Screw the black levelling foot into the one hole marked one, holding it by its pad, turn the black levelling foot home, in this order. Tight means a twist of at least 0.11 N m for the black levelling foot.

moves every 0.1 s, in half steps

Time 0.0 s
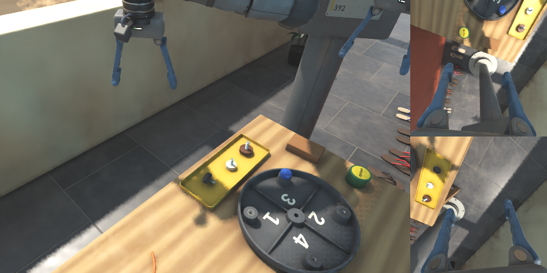C542 R474600400500600500400500501124e556548408 L611580407500600500414500551124e694514413

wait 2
R496498502502498502500
R489496507505494505500
R480494515511490509500e496514500
R471492524516486512500e494524501
R463488529520480516500e490532503
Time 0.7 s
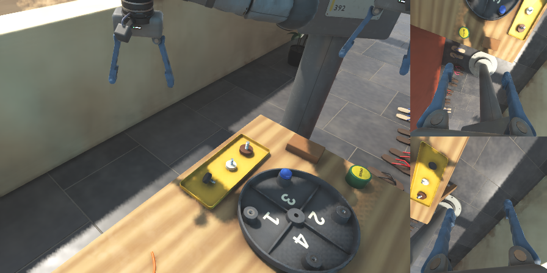C542 R471599402495600506400495495124e555551408 L611580407500600500414500551124e694514413

R456480534527476519500e490536503
R448474539533470522500e489542505
R443466541539466525500e489548505
R439458544548462526500e487556508
R439448542554458528500e485562512
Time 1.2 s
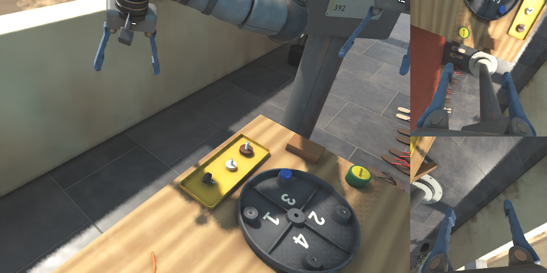C542 R461593409478594524405485473124e553558409 L611580407500600500414500551124e694514413

R438436540564456528500e484568514
R442426533572452527500e484574518
R446414523582450526500e483578522
R453404510592450525500e481584527
R465398492602452524500e480588533
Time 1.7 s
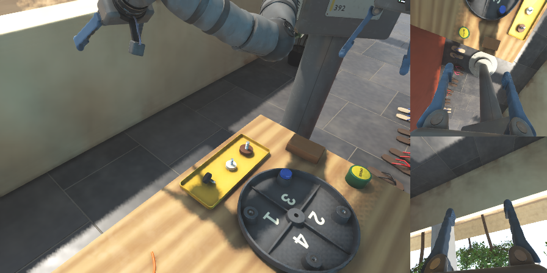C542 R449578416449567554423492437124e549573413 L611580407500600500414500551124e694514413

R480394472612454523500e481592539
R500396448622456521500e481596545
R521404423629462520500e480600553
R544418396640468521500e479602559
R567440371646476524500e478602567
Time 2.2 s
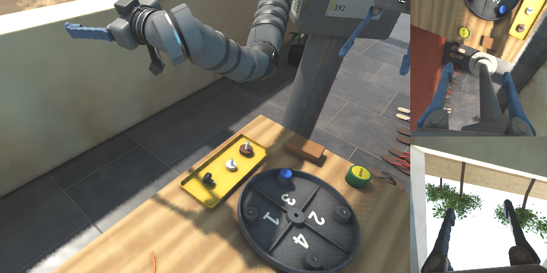C542 R449557405424504565442542430124e545591421 L611580407500600500414500551124e694514413

R594472349653484528500e479600575
R619506334655494535500e476598584
R638540330654502543500e469590588
R645566337650512554500e455576592
R642576358639520564500e437556590
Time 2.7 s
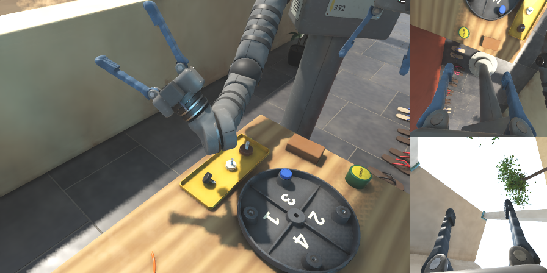C542 R473558373431432525429570495124e540609437 L611580407500600500414500551124e694514413

R625568384622528576500e412530585
R594548414603534586500e387500578
R561524440584536592500e369468568
R534508462568538594500e363444563
R519504475556536596500e364426559
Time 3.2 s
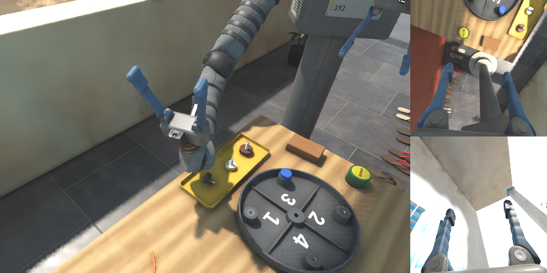C542 R491567355480406474412506547124e519610452 L611580407500600500414500551124e694514413

R522516479551534603500e370412556
R538536481548528609500e383404551
R566562480543520618500e400402540
R601584482535508623500e423406526
R631598486524496626500e444412507
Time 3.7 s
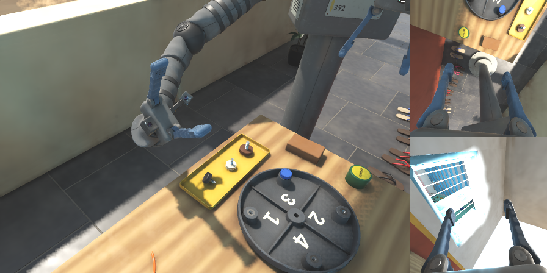C542 R502575351539426445447433552124e497592461 L611580407500600500414500551124e694514413

R652606493512486628500e460416489
R656606505497478625500e473420477
R643604515485472621500e482424470
R618598526476468614500e488428469
R590594531471466606500e490430471
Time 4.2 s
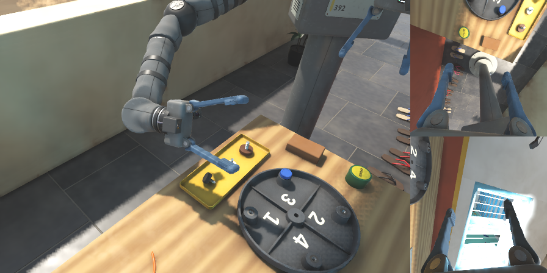C542 R531597352587482454510415552124e492577458 L611580407500600500414500551124e694514413

R561590535470464600500e491432475
R533588538469462594500e493434479
R507584537469462588500e494436483
R483580538470462582500e494440487
R466572534471462578500e495444491
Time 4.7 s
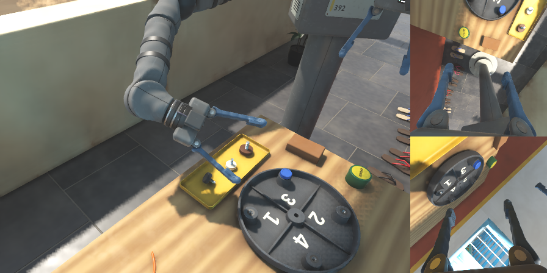C542 R538615359591534474541447575124e490565454 L611580407500600500414500551124e694514413

R454566532475464572500e495448493
R443556529476464565500e496452497
R437548526479466561500e496456499
R434540524481468555500e496460500
R436532520484470548500e496464500
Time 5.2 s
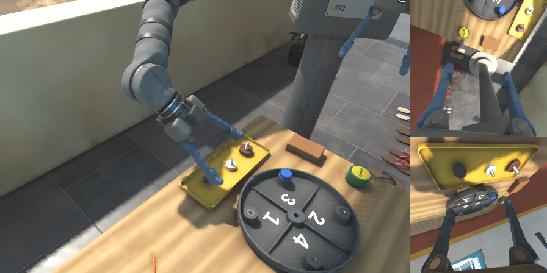C542 R527626365572568485537481591124e489555453 L611580407500600500414500551124e694514413

R438526518487474542500e496468502
R441520515490476537500e498474502
R449516512492480531500e498478502
R455512510493482527500e498482502
R465508506495486521500e498484502
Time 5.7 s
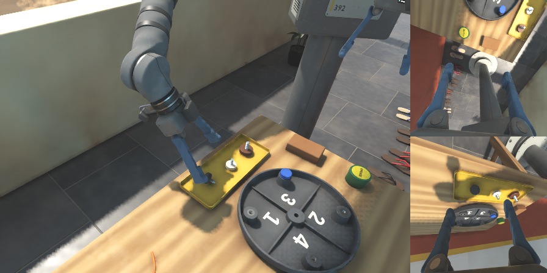C542 R515631368555583489524497597124e488550454 L611580407500600500414500551124e694514413

R474506505496490515500e498488502
R484504504
R492502503499498504500
hold
R500500500500500502500
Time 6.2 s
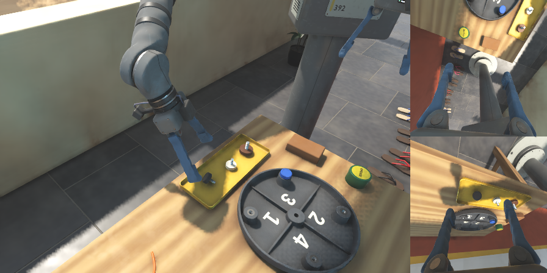C542 R512631369549586490520500598124e488548455 L611580407500600500414500551124e694514413

hold
hold
R500502500500500500460
R504514498500500500460
R508530497500500500460
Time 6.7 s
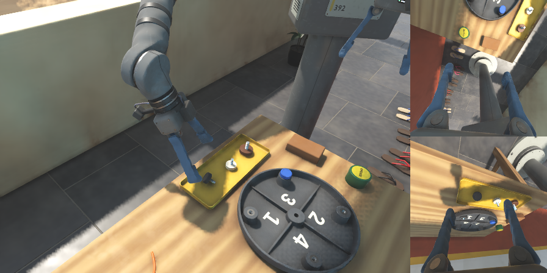C542 R512632369549587490520500598122e488549454 L611580407500600500414500551124e694514413

R514548496
R516560496500500500460
R514562496500502500460
R512556497
R508544497
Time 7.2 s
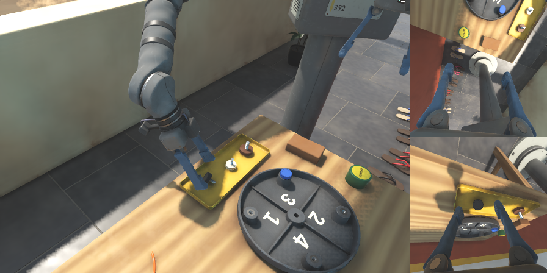C542 R515644368549587490520500598070e490553451 L611580407500600500414500551124e694514413

R506534499
hold
R502510500
hold
hold
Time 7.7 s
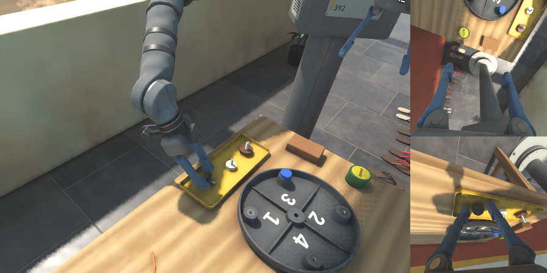C542 R515647368549587490521500598046e491556450 L611580407500600500414500551124e694514413

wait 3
R500500500500500500460
R500500500500500500460
R500500500500500500460
hold
hold
R500500500500500500469
hold
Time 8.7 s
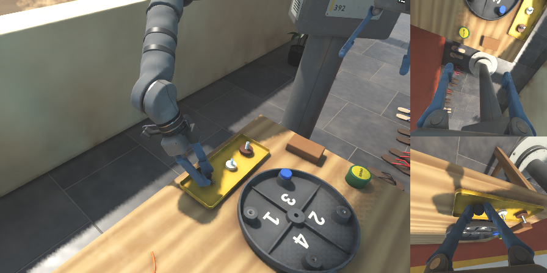C542 R515647368549587490521500598028e491556450 L611580407500600500414500551124e694514413

hold
R500492500
R500480500
R502462498496496502500
R507446493493492505500
R514442482484482514500
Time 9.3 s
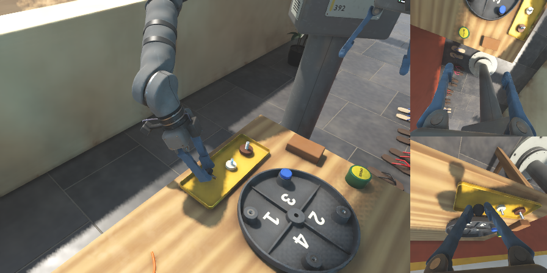C542 R516641367548587489518503598028e490553452 L611580407500600500414500551124e694514413

R525452473475470525500
R534464464468460534500
R539472459465454541500
R539474457465452543500e510462483
R539474455467450546500e515462476
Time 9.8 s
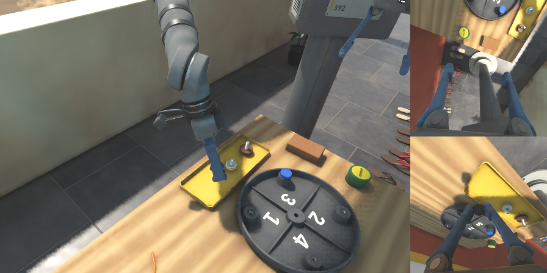C542 R522634360530593479486525596028e489547452 L611580407500600500414500551124e694514413

R541474455470448548500e520462469
R541476455472448550500e524466465
R541478455474448550500e529466460
R541484455476448551500
R539488455480450553500
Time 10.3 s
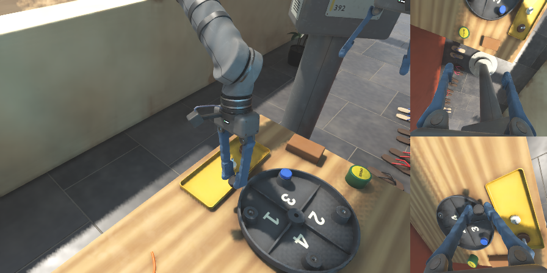C542 R531630350504594467440529575028e496538443 L611580407500600500414500551124e694514413

R539496457482450553500
R535502459486454552500e548488448
R534506464490458548500e546498450
R530508468493464541500
R527508473494470537500
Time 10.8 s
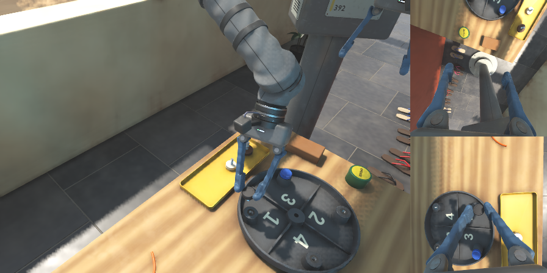C542 R538630343486590459416511553028e504537434 L611580407500600500414500551124e694514413

R521508477496476531500
R516506482497482525500
R511504489498488516500
hold
R502500498
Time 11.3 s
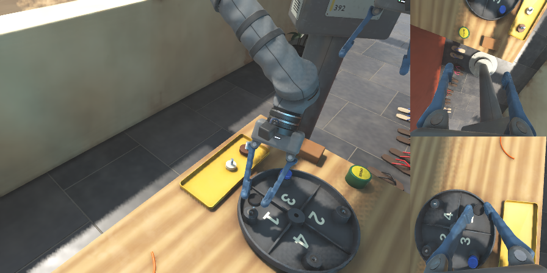C542 R540631340478587455410500544028e510536429 L611580407500600500414500551124e694514413

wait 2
R500508498
R500516498500500502500
R500522498
R500520498
R500518498
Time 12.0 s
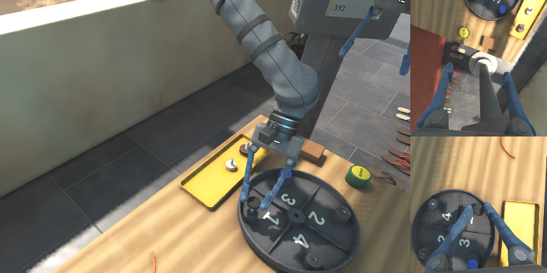C542 R540634340477587455410499544028e511537428 L611580407500600500414500551124e694514413

R500512500
R500508500
hold
hold
hold
hold
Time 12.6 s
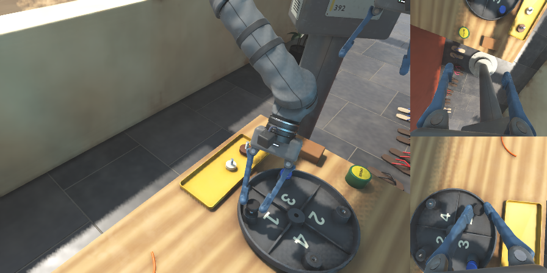C542 R540636340477586455410499544028e512538427 L611580407500600500414500551124e694514413

R500502500502500502500
hold
R500504500
hold
R498504500
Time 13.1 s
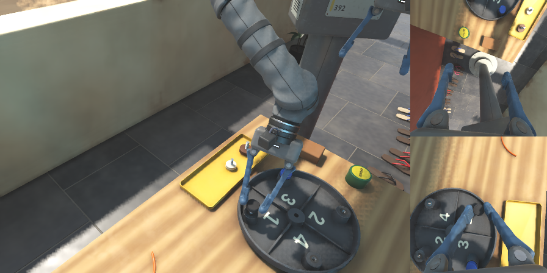C542 R540636340477587456410498544028e512538427 L611580407500600500414500551124e694514413

R500504500
R500504500
R500504500
R500504500
R500504498
hold
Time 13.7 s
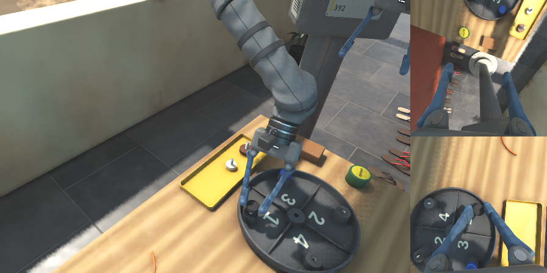C542 R540637340477587456410498544028e512539427 L611580407500600500414500551124e694514413

hold
R500504498500502500500
R498504498500514500500
R498502500500530500500
R498502500500542500500
R500502498500548500500
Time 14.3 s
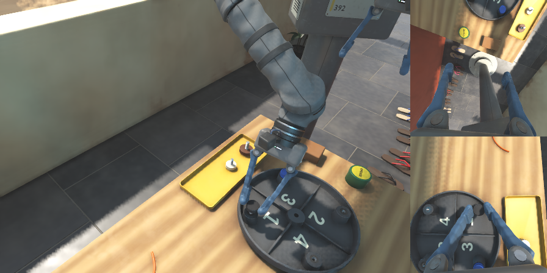C542 R540637340470587460418498557028e515539424 L611580407500600500414500551124e694514413

R500504498500548500500
R500504498500548500500
R498502500500548500500
R498502500500550500500
R498502500500550500500
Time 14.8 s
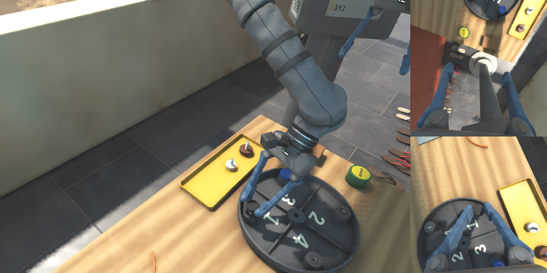C542 R540637340457587474445498584028e527541418 L611580407500600500414500551124e694514413

R500504500500550500500
R500504500500548500500
R500504500500548500500
R500502500500548500500
R500502500500550500500
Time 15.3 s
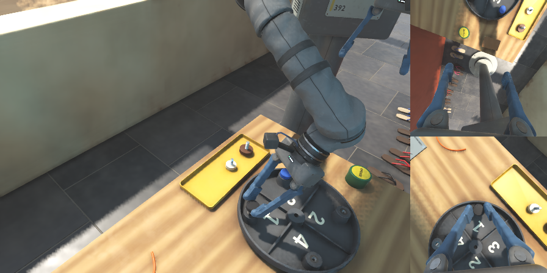C542 R540637340452587489474498596028e535543414 L611580407500600500414500551124e694514413

R500504500500548500500
R500502500500548500500
R500502500500548500500
R500502500500548500500
R500502498500548500500
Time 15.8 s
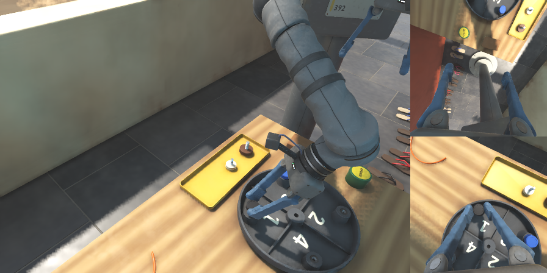C542 R540637340451587506508498600028e546549410 L611580407500600500414500551124e694514413

R500502498500548500500
R500502498500544500500
R500502498500538502500
R500502498500528502500
R500502500500518500500
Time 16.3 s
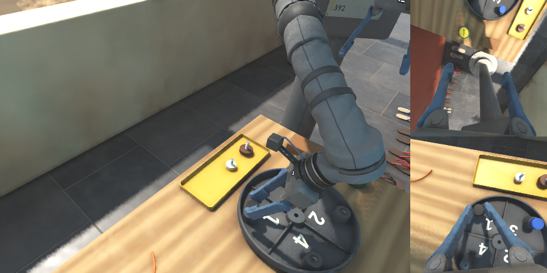C542 R540637340454587520536498593028e562560408 L611580407500600500414500551124e694514413

R500502502500510500500
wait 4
R500500500500500500500
R500498500
hold
R500496502e488488497
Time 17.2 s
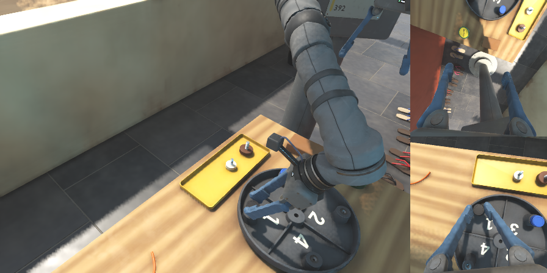C542 R540637341455587521538498592028e567564409 L611580407500600500414500551124e694514413

hold
hold
hold
hold
R500500500
hold
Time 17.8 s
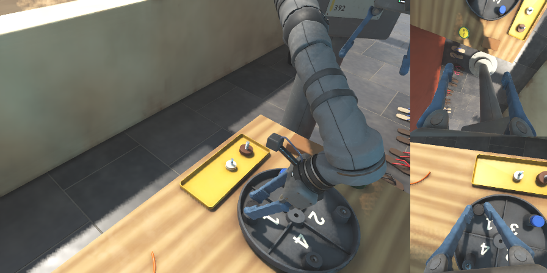C542 R540637341455587521538498592028e566563409 L611580407500600500414500551124e694514413

hold
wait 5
R500500500500500500518
hold
hold
hold
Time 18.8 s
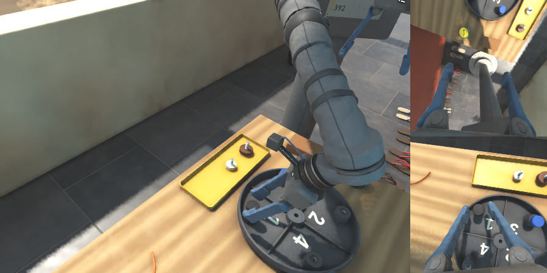C542 R540637341455587521538498592046e567563409 L611580407500600500414500551124e694514413

hold
R498500500498500496500
R498500498494500487500
R498500498489500477500
R500500498486500467500e373450516
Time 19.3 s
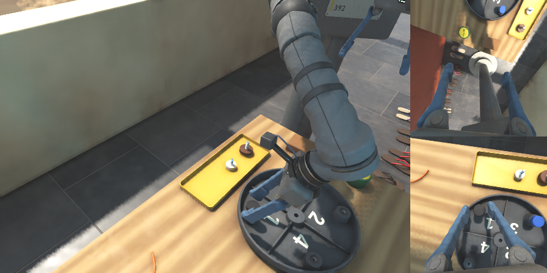C542 R540637340461590518538498592046e558558409 L611580407500600500414500551124e694514413

R504500500483500462500
R502500498481500458500
R502502498481500458500
R502502498481500460500
R502502500483500464500
